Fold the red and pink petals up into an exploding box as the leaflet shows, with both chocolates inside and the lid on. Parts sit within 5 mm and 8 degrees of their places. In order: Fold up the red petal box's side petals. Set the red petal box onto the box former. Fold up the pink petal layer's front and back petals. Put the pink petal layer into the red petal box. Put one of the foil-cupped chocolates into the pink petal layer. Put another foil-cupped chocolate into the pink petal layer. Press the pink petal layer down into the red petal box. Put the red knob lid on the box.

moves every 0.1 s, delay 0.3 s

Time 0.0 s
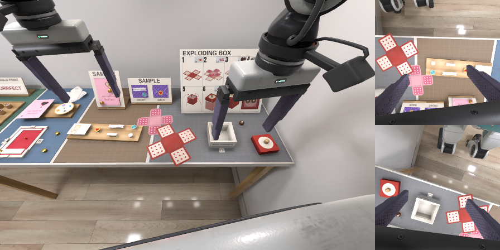C551 R534569302500600500402500482128e595473269 L431563328500600500402500482128e390507266 E490550

hold
E511499
E536495
E566491
E588488
E589488
E567491
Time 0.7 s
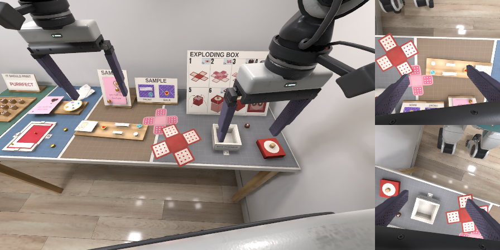C549 R545570295500600500400500499128e600474252 L449563338500600500400500499128e398507284 E500549

hold
hold
hold
hold
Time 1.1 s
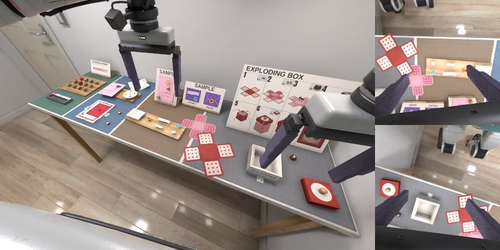C547 R561571279500600500403500526128e602474224 L480564347500600500403500526128e416508310 E515547

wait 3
E489501
E464501
E432502
E406503
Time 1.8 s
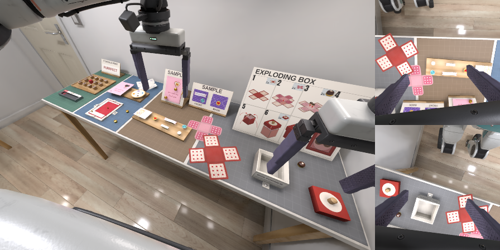C547 R562571279500600500404500527128e602474223 L481564348500600500404500527128e417508310 E516547

E397504
E409503
E440502
hold
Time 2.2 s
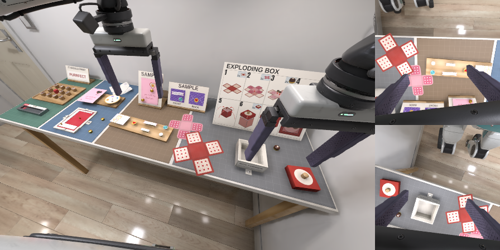C548 R545570295500600500400500498128e600474252 L448564337500600500400500498128e397508283 E499548

hold
hold
hold
hold
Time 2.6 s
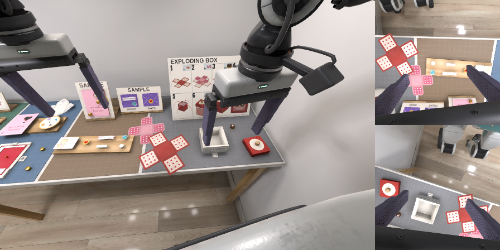C548 R527570304500600500404500472128e591474278 L422564320500600500404500472128e387508255 E484548

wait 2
R500500501
R502499502500501501500
R504497505501503502500
R506495508501505502500
R508493511501507503500
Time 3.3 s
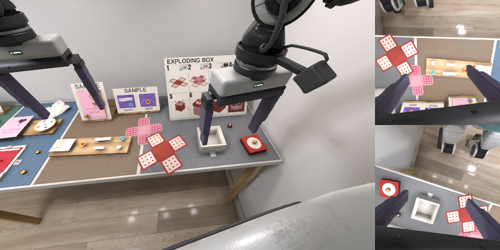C548 R527570305499600500404499473128e592474278 L422564320500600500404500472128e387508254 E484548

R510492513501508505500
R516491514501510506500
R524490515501512508500 L509495498
R510500498500500501500 L510494498 B500500500
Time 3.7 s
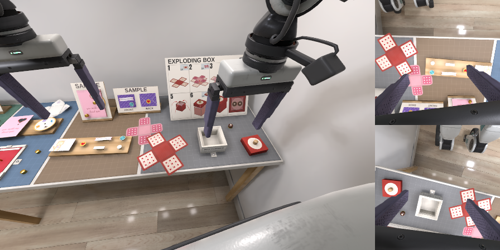C549 R531568309497600501402497481128e600476275 L423565320501600500404501472128e390508253 E484548

hold
hold
L508496499
hold
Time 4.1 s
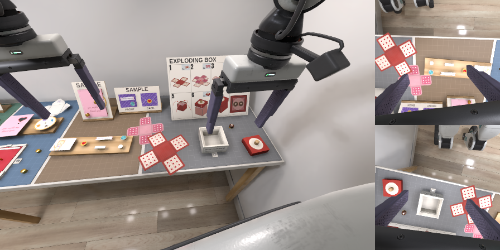C548 R531568309497600501402497481128e599476276 L422565320501600500404501472128e390508254 E484548

R508500499500500501500
Re496495496
R507500499e494493493
hold
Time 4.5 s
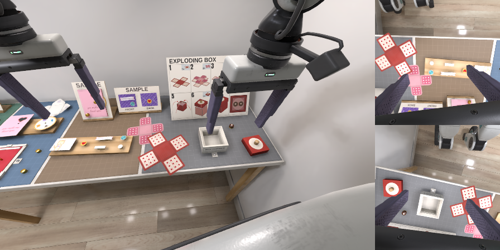C548 R531568309497600501402498481128e599476276 L423564320501600500404501472128e389507254 E484548

R505500499500500501500
R500500504500498500500e496502508
R492500510500496500500e490505518
R486503515499495499500e486508525
R482503518499494498500e485509525
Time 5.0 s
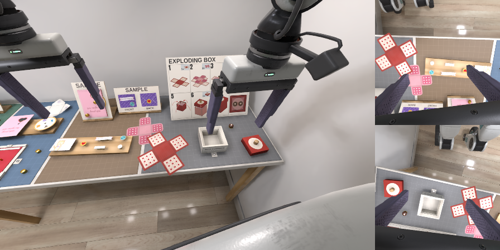C548 R530567310498600501402498480128e596476277 L422564320500600500404500472128e388508255 E484548

R484500511e488507518 L498501500
R492499503500498500500 L498499498
hold
R502500500 L502500501
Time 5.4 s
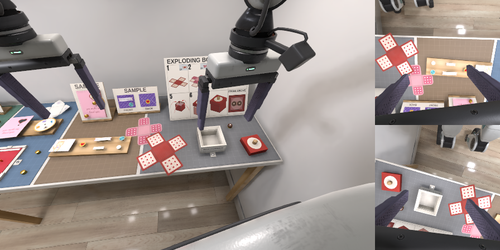C548 R523568315499600500404499473128e589479286 L422564320500600500404500472128e387508254 E484548

R501500500
B500500502
B502500508
B503500516
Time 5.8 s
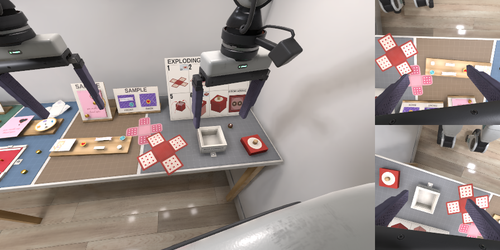C548 R523568316499600500404499472128e589479287 L422564320500600500404500472128e387508254 E484548

B505500523
L499500499 B506500530
L499500499 B508500538
R499500500 B509500545
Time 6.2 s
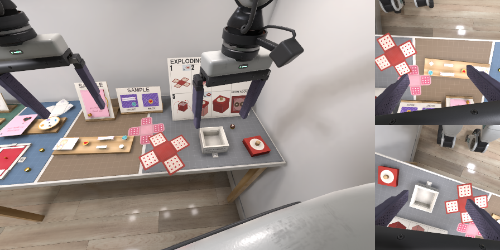C548 R523568316499600500404499472128e589479287 L422564320500600500404500472128e387508254 E484548

B510501550
B511501556
B513501561
L499500500 B514501566
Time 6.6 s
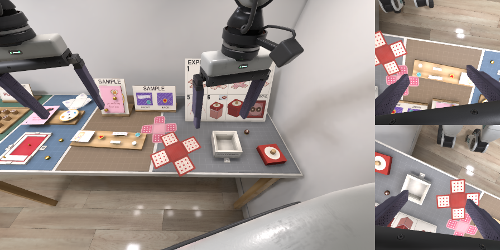C548 R522568316499600500404499472128e587479289 L422564320500600500404500472128e386508252 E484548

L499500500 B515501571
R499500500 B515501575
B515501577
B516501579
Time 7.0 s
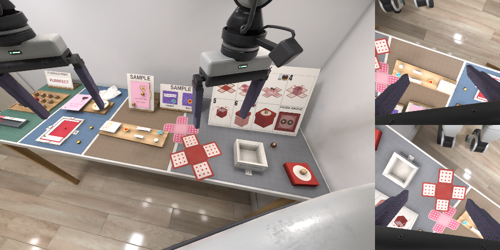C548 R522568316499600500404499472128e589479287 L422564320500600500404500472128e387508254 E484548

B517501582
B517501583
B517501583
L500500499 B517501583
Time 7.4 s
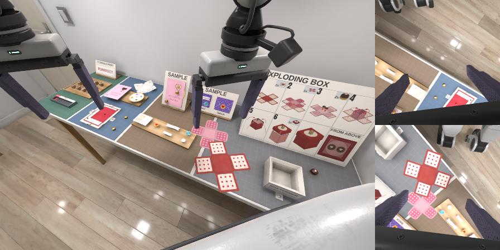C548 R522568316499600500404499472128e586479291 L422564320500600500404500472128e385508251 E484548

B517502582
B516502581
B516501578
B515501575
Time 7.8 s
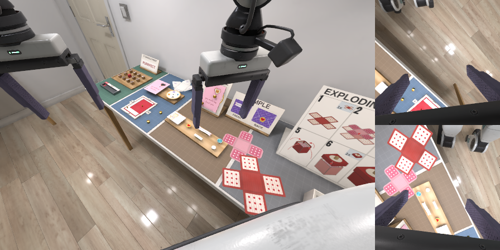C548 R522568316499600499404499472128e589479287 L422564320500600500404500472128e387508254 E484548

B515501572
B514501568
B513500563
B512500557
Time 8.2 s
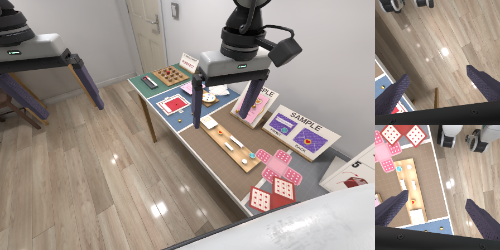C548 R522568316499600499404499472128e589479287 L422564320500600500404500472128e387508254 E484548

B510501552
B509501546
R500499500 L500500500 B508500539
B507500532
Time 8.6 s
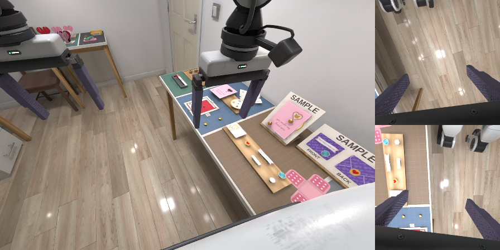C548 R522568316499600499404499472128e589479287 L422564320500600500404500472128e387508254 E484548

B505500525
R501500500 L501500500 B504500518
L501500500 B502500511
B503500503
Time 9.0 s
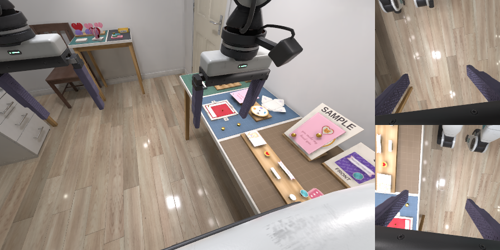C548 R522568316499600500404499472128e588479288 L422564320500600500404500472128e386508253 E484548

B511500493
L500500501 B525500484
B540499475
R500502503 B551498469
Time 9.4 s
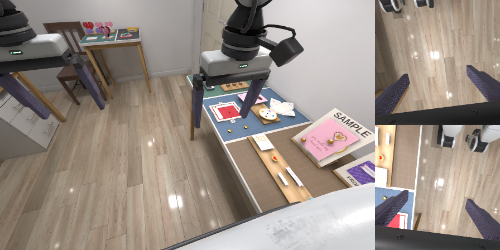C548 R523568316499600500404499472128e589479288 L422563320500600501404500472128e387508255 E484548

L501501502 B557498466
R501500500 B556499466
B550499469
B540499475
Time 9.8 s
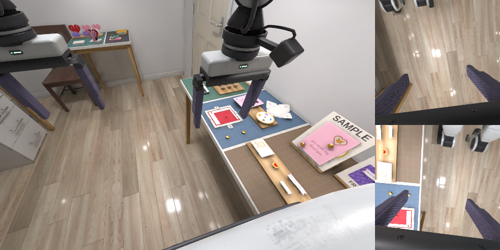C548 R523568316499600500404499472128e589479287 L422564320500600500404500472128e387508254 E484548

B526499484
L500499498 B510500493
B500500496
B497500491
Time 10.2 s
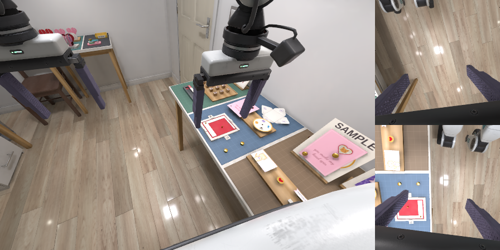C549 R523568315499600499404499472128e590479286 L422564320500600500404500472128e387508254 E484548

R500500500 B498500483
B499500476
B499500469
B498500462
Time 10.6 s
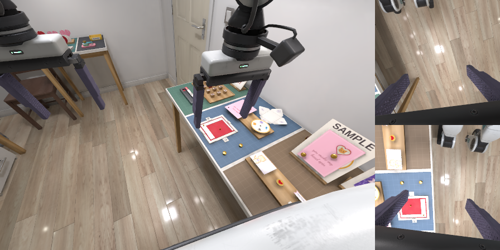C548 R523568316499600500404499472128e590479286 L422564320500600500404500472128e388508256 E484548

L501499500 B498500456
R501500500 B498500451
R501500500500501500500 L501500501 B497500445
B496500439
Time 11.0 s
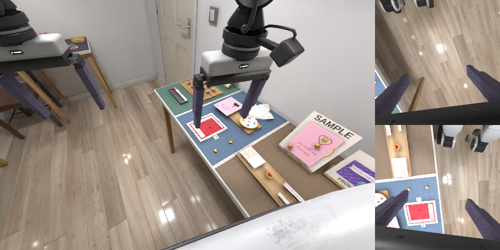C548 R523568316499600500404499472128e591479285 L422564320500600500404500472128e388508257 E484548

B496501435
B496501431
B496500427
B496500423
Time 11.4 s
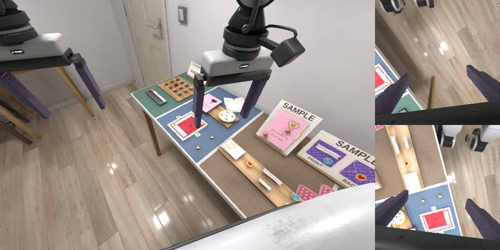C548 R523568316499600500404499473128e591479284 L422564320500600500404500472128e389508257 E484548

B496500421
B495500419
L500500500 B495500417
B495501416
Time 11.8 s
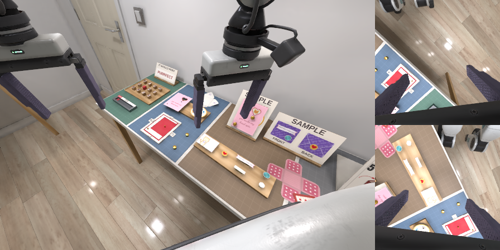C548 R523568316499600500404499473128e590479287 L422564320500600500404500472128e387508255 E484548

B495501416
R500500500 B495500417
B495500418
B496501419
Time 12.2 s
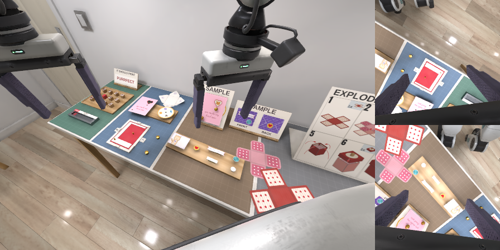C548 R523568316499600500404499473128e590479287 L423564320500600500404500472128e388508255 E484548

B496501421
B496500423
B496500427
B496500431
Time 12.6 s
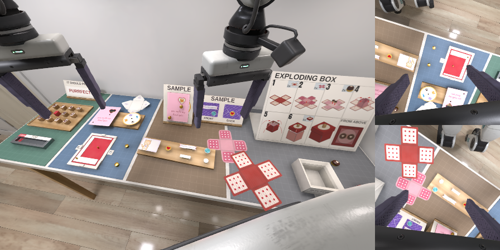C548 R523568316499600500404499473128e590479287 L423564320500600500404500472128e388508255 E484548

B496500435
B496500439
B497500445
L499500500 B497500451
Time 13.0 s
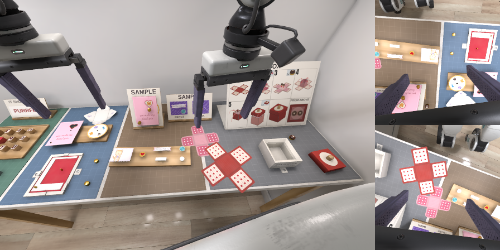C548 R523568316499600500404499473128e590479287 L423564320500600500404500472128e388508255 E484548

R499500500 B497500457
B498500463
L500500499 B499500469
B499500476
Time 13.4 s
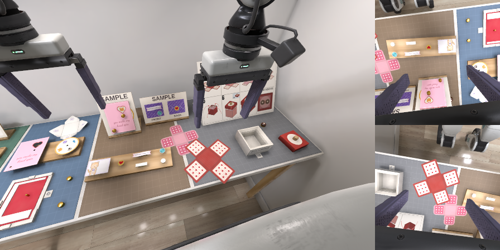C548 R523568316499600500404499473128e590479287 L422564320500600500404500472128e387508255 E484548

L499500500 B499500483
R499500500 B499500490
hold
R499500500
